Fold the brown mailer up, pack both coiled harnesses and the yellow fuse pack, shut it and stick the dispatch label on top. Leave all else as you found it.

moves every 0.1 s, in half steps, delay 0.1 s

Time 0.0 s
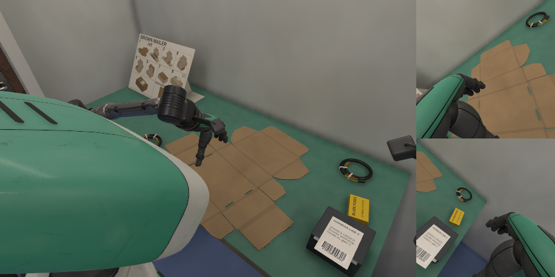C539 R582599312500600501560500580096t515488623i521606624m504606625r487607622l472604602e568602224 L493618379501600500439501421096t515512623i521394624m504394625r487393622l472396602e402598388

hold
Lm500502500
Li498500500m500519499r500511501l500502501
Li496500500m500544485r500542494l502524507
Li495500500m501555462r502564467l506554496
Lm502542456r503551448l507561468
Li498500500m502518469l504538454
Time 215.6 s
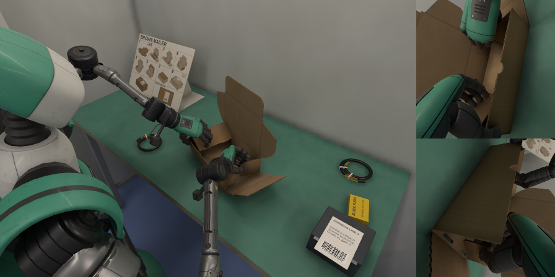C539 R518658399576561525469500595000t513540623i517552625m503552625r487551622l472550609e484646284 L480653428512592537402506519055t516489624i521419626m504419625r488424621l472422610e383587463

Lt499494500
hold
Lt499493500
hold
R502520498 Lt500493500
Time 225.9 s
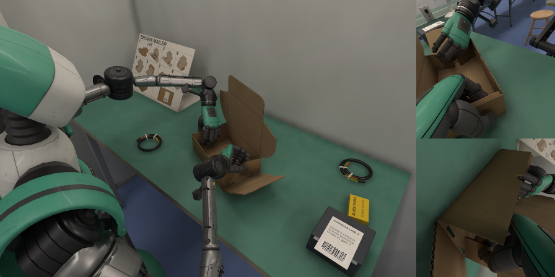C539 R519658399580556521469509595000t514541623i517553625m503552625r487550621l472550609e485645285 L482660440466593485460500592010t517463623i521439625m503438624r487437620l473426609e413601451

hold
R500500498500496498500 L495504493500496500500
R502500498500492498500 L489504489500492500500e476492517
R502498498502490498500 L486504484500490502500e472490519
R502498496502492500500 L484504484500488502500
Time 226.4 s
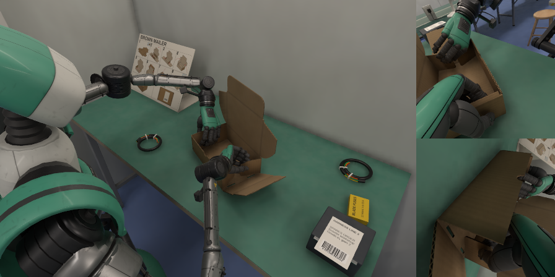C539 R519658399579556524465509593000t515541623i517554625m503552625r487550621l472550609e486644284 L481660438467593484457500590010t516463623i519439625m504438624r488438621l473427609e411601453

R500498496500492500500 L484504484500488502500
R500500496500490498500 L484504484500490502500t497475489m501507498r500503499l500501500
R502500496500490498500 L486504484500490502500
R502500496502492500500 L486504484500490500500
R502500498502494500500t502529485m501490495
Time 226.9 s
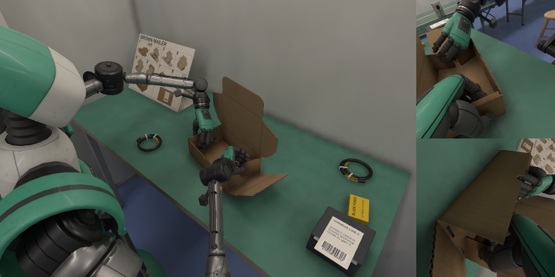C539 R519658399577556531458509590000t514541623i517554625m503552625r487550621l472550609e488641281 L478660434468593481449500586010t516463623i519439625m504438624r488438621l473428609e404599457

R500500500 L495504495500498502500i501519492l500502500
hold
hold
L500508502498500514500r500503499l500502500
L504512502495502526500
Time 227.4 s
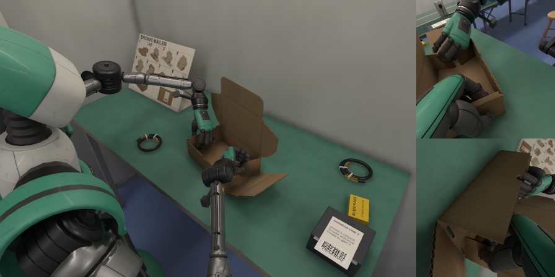C539 R519658399576556533455509589000t514541623i516554625m502552625r487550621l472550609e488640279 L477660433469593480447500585009t516463623i522440625m505438625r488438621l473430609e401599458

L506516503492502531500
L506518503492502531500t497476489i498517493l500502500
L504522502493500525500
L502526502493500521500t503473487i498513495m500506498l500502499
Rt501529485i503481491m502490494 L498528502
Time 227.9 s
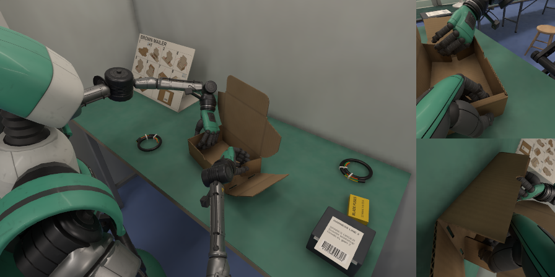C539 R519657398576556533455509589000t514541623i516554625m502552625r488550621l472550609e488640280 L478660434450583476449494586006t515463623i522443624m505441624r488440620l473432609e414602450

L498530502492498515500r500501500l500502500
Lr500501500
hold
Lr500501500l500502500
Lt503474487
Lr500501500l500502500
L496530500
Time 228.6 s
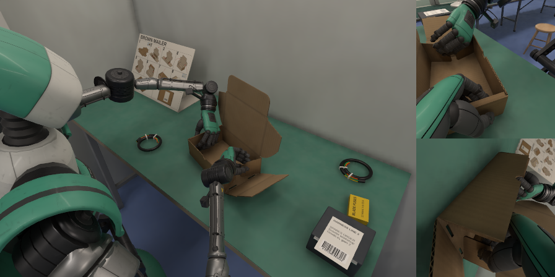C539 R519657398577555533455508589000t515541623i521554625m502551625r488549621l472550609e488640280 L479660434450584477450494586004t516462623i522444624m505443623r488442620l473436609e415603449

Lr500501500l500502500
hold
Lr500501500
L496528500492494517500l499501500
L494522499497496506500r500502500l499501500e496504504
